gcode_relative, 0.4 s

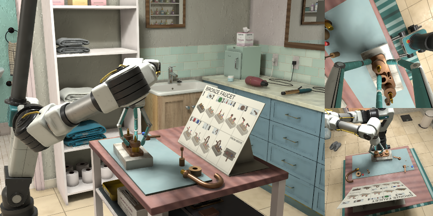R 440 -131 101, 0 0 -100, -57 82 0, 51, tips 0 -31 199, 26 17 199, -28 18 199. Base. Camera -34 -1403 581, 41 88 -25, 91 -42 -1

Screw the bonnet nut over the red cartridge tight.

G91 G1 X0.4 Y1.0 Z-0.1 A0.0 B0.0 C47.5 S50.1
M100 (index) 0.4 -1.2 0.0
M100 (middle) 1.5 -2.4 1.1
